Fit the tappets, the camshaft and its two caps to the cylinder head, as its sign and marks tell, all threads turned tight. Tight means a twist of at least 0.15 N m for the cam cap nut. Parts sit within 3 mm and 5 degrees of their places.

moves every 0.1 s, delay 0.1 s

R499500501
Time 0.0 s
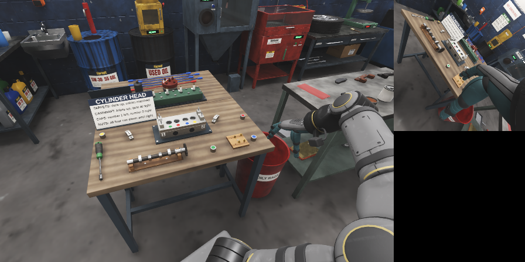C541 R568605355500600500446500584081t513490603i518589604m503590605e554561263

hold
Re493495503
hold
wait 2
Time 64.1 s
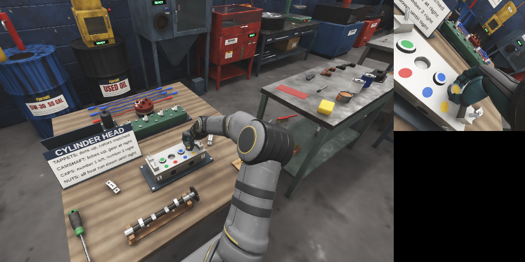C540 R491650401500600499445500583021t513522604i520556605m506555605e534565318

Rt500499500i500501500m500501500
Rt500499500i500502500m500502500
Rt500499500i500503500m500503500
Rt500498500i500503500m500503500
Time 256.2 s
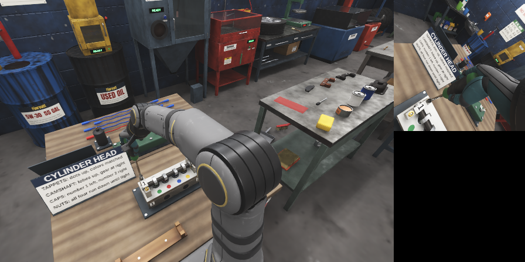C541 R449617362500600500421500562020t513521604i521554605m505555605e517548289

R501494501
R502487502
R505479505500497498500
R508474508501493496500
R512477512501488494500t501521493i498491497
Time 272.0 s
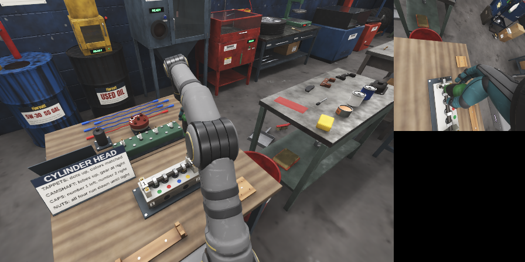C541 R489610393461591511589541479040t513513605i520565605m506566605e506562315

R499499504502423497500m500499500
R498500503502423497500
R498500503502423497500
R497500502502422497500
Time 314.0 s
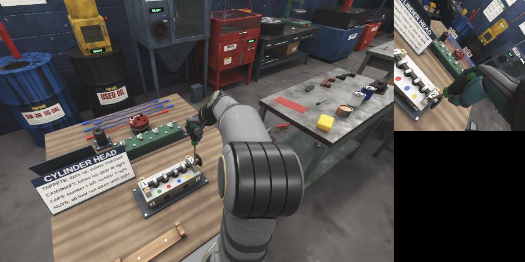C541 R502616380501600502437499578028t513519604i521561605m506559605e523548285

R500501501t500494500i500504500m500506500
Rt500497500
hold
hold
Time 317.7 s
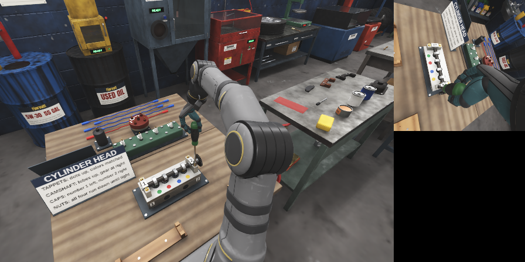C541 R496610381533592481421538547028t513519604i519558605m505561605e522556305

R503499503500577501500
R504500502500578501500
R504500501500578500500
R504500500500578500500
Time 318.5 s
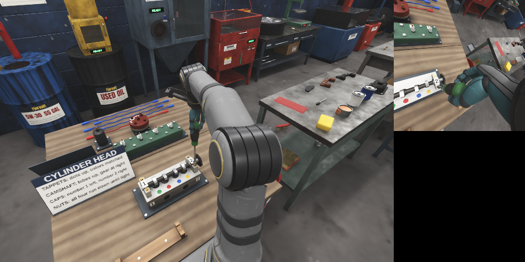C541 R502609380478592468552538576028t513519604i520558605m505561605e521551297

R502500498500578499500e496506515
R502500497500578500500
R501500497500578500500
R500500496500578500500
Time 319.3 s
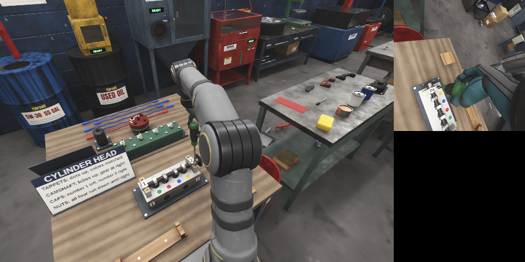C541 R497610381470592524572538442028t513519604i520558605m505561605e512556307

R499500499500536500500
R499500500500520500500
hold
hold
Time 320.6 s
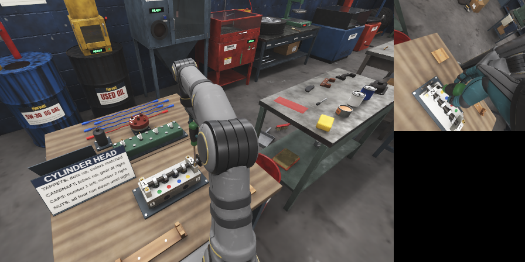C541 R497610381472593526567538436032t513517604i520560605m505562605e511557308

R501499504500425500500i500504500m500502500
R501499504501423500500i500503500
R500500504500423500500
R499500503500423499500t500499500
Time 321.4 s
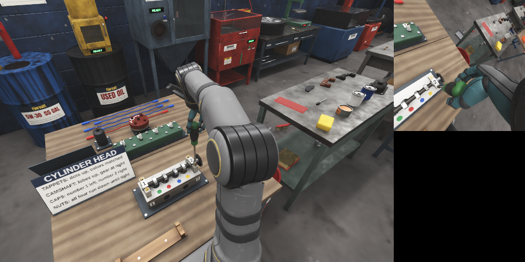C541 R502609380475592471561538569039t513514604i520565605m505565605e520551298

R497500502501423500500
R497499501501423500500e512502504
R497500500500423500500
R498500500500422500500
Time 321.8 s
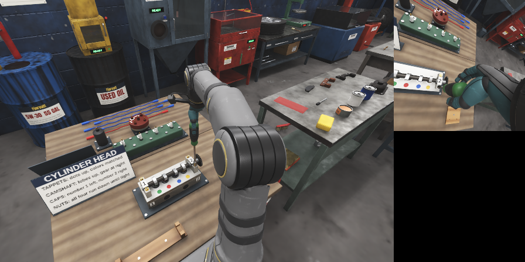C541 R502609380504592462491538592039t513514604i520565605m505565605e523551297

R497500499500422500500
R497500498501422500500
R498499498501422501500
R499499497500422501500
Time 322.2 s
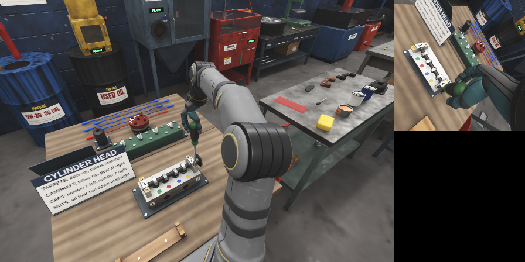C541 R502609380531592477426538556039t513514604i520565605m505565605e527553302

R500500497500423500500
R500500497500423500500e512515524
R501500497500423500500
R502500498500423500500
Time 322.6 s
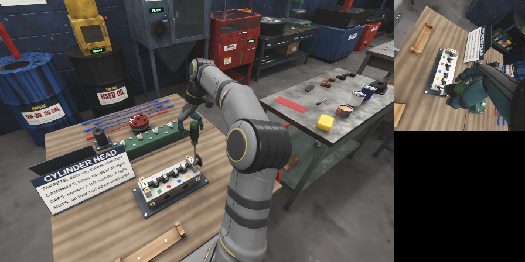C541 R496610380538592507409538485039t513514604i520565605m505565605e524558309

R503500498499422500500
R503500498499422500500
R503500498499424500500
R502499499499433500500
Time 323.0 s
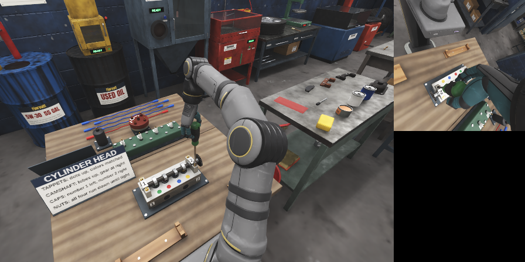C541 R497610380521592532450538423039t513514604i520565605m505565605e526562315

R502499500500445500500
R501499500500464500500
R501500500500480500500
R500500500
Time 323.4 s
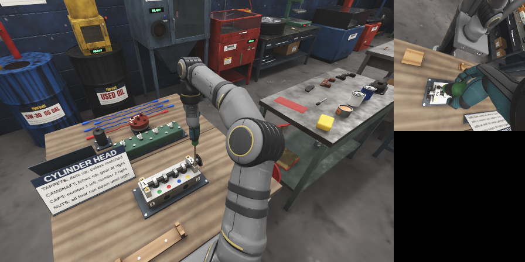C541 R497610380500593538498538408039t513514604i520565605m505565605e526564316

hold
hold
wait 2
R500500500500502500500t500503500i500497500m500497500
R500500500500506500500t500505500i500495500m500495500
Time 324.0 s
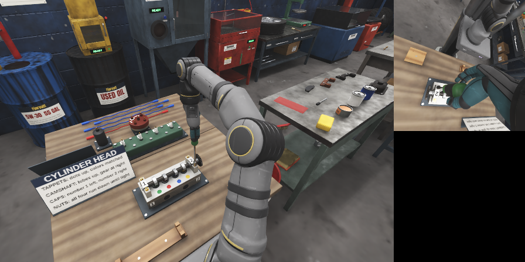C541 R496610380499593538503538407039t513514604i520565605m505565605e526564316

R499500500500516500500t500505500i500495500m500495500
R499499501500529500500t500501500i500499500m500499500
R498499501500546500500t500506499i499498499m500497499
R497500502500561500500t501512498i499495499m500494498
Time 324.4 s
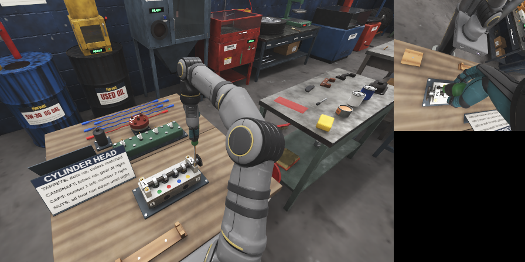C541 R502609379504593538491538408034t513516605i521561606m505563606e532562316

R497500502500570500500t501515497i499493499m500492498
R497500503500575500500m500492498e502492488
R498499503500577501500t500509498i499495499m500493498
R498500504500577500500t501510498i499494499m500492498
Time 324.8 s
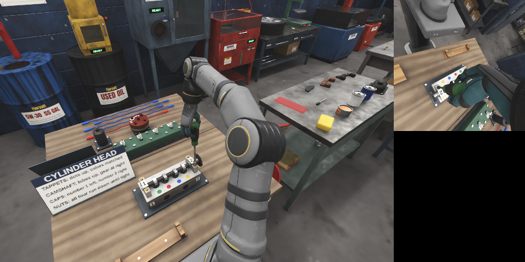C541 R496610380527593527435538434031t513518604i520561605m505563605e525562314

R499500504500577500500t501512498m500491498
R500499504500577500500t501514497i499493498m500491497
R501499504501578500500
R502499504501578500500
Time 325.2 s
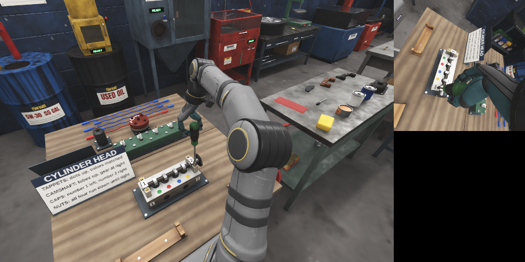C541 R496610381538593499407538502031t513518604i520560605m506563605e524558309

R502499504501578500500i499493499
R503499503500577500500
R503499503500577500500
R504499502500577500500
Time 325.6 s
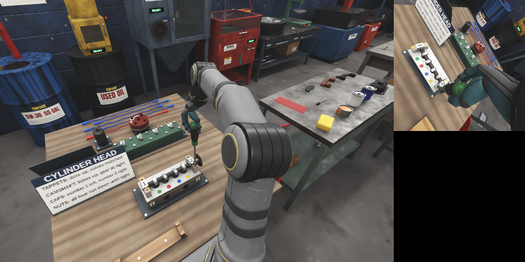C541 R496610381525593472439538570031t513519604i520561605m506563605e520554301

R504499501500577500500
R504499500500578500500
R503499499500578500500
R503499499500578500500t501511498i499494499
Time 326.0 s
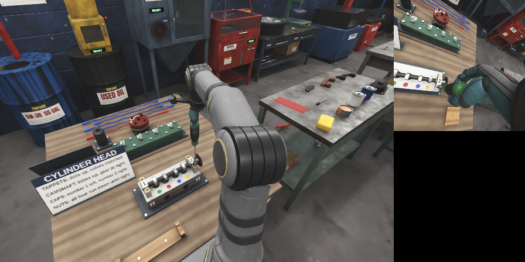C541 R497610381496593462509538592031t513519604i520561605m506563605e516552298

R503499498500578500500t501512498i499493499
R503499498499578500500t501511498i499494499e496505513
R502499497499578500500t501512498i499493499
R501500497499577500500t501513497m499490497
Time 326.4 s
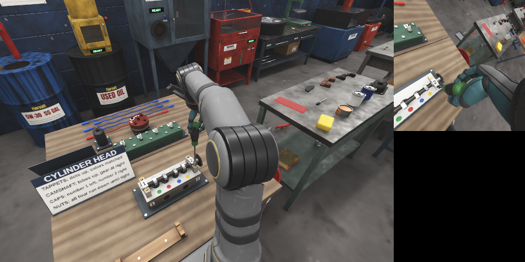C541 R497610381470593477574538556031t513518604i520561605m506563605e514552299

R500500497500577500500
R500500497500577500500
R499499497500578500500
R498499497499576500500
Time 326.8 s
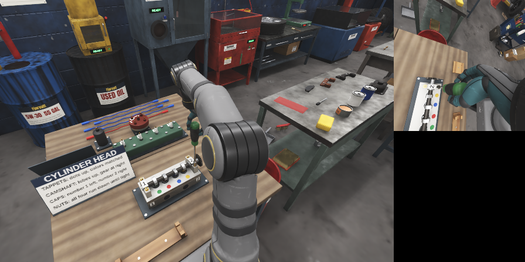C541 R497610381462592506591538484031t513519604i520561605m505563605e512555304

R498499497499568500500
R498500498500555500500
R499499499500537500500t500508499i499495499m500492498
hold
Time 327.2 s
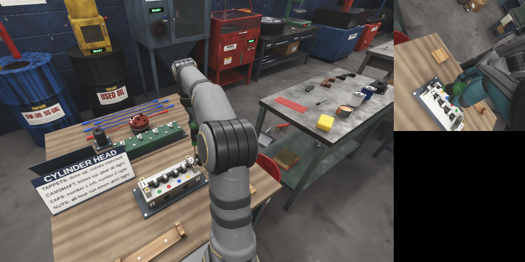C541 R497610380477593530557538427030t513519604i520561606m505563605e511557309

hold
hold
hold
hold
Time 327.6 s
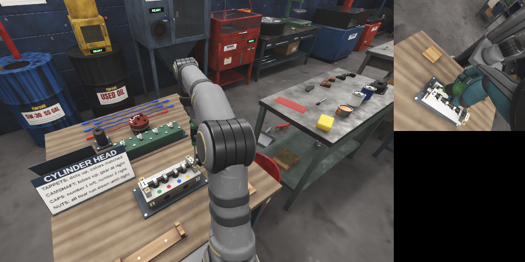C541 R497610380483593533543537418031t513518604i520561605m505563605e510558310

R500500500500498501500t500507499i500496499m500495499
R500500500500494501500t500502500i500499500m500498500
R501500501500484500500t500499500i500501500m500501500e504498498
R501499501501471500500t500499500i500501500m500501500
R502499502501454500500t500498500i500502500m500502500
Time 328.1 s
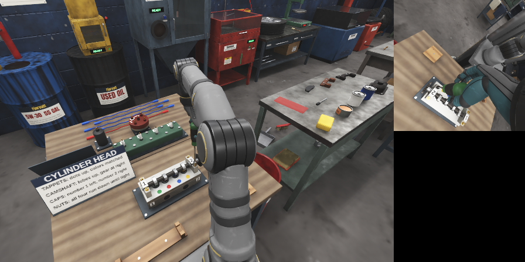C541 R497610380480593532547537420033t513517605i520562606m505564606e511558309

R502499502500440500500t500498500i500502500m500502500
R502500503500430500500t500498500i500502500m500502500
R501500504500425500500t500498500i500502500m500501500
R501500504500423500500m500499500
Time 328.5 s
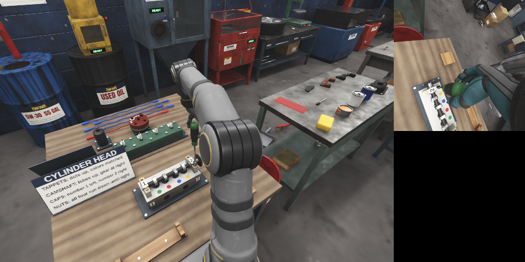C541 R497610381466592517582538457037t513515605i520564606m505566606e512556306

R500499504500423499500
R499499504500423499500
R498499503500423500500
R498500503500422500500m501500500
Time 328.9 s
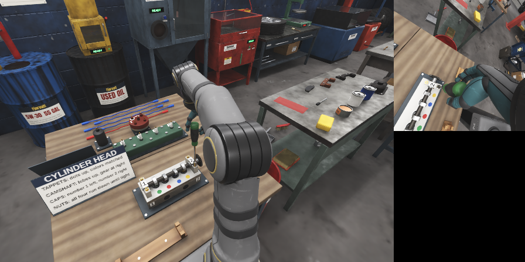C541 R502609380464592487587538530039t513514605i520565606m505565606e519552300

R498500502500422500500
R498500502501422500500e510499495
R497500502501422500500
R497499501501423500500
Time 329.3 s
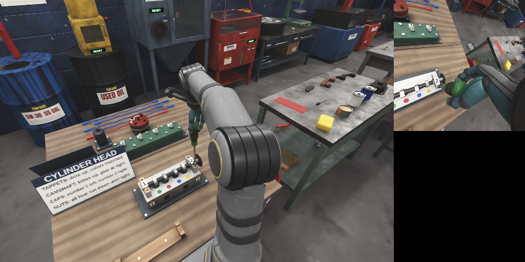C541 R502609380485592464537539585039t513514605i520565606m506565606e521551297

R497499500501423500500
R497499500501423500500
R497500499500422500500
R498500498500422500500e515510519
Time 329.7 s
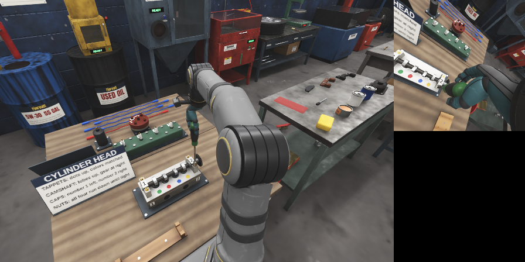C541 R502608380515592465464538585039t513514605i520565606m506565606e525551299

R498500498500422500500
R499500498500422501500
R500500497500422501500
R500500497500422501500
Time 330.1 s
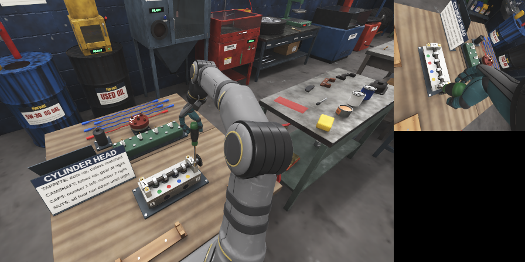C541 R502608380536592488413538531039t513514605i520565606m506565606e529554305

R501500497500423500500
R502499497500423500500
R502499498500423500500
R503499498500423500500e504512516
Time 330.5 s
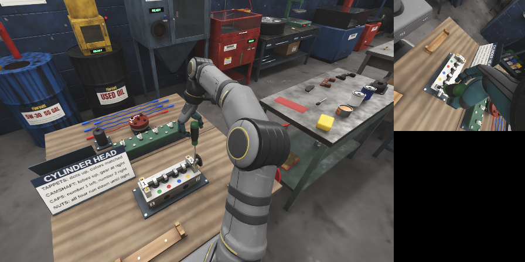C541 R496610380534592518418538458039t513514605i520565606m506565606e525560312

R503500499499424500500
R503500499499433500500
R502500500499445500500
R501500500500464500500
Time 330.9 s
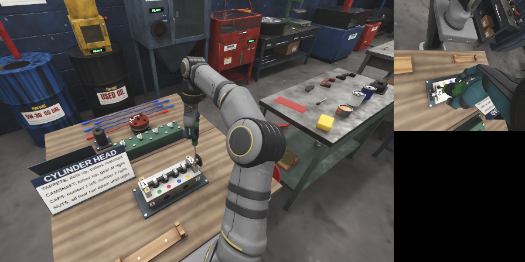C541 R497610380511592536473538411039t513514605i520565606m506565606e526563316

R500500500500480500500
hold
hold
hold
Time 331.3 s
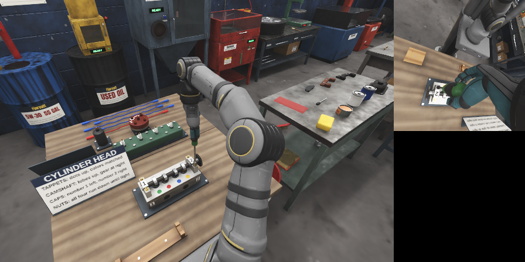C541 R496610380499593538502538407039t513514605i520565606m506565606e526564317

hold
R500500500500502500500t500503500i500497500m500497500
R500500500500506500500t500505500i500494500m500494500
R500500500500516500500t500505500
R499499501500529500500t500502500i499495500m500495500
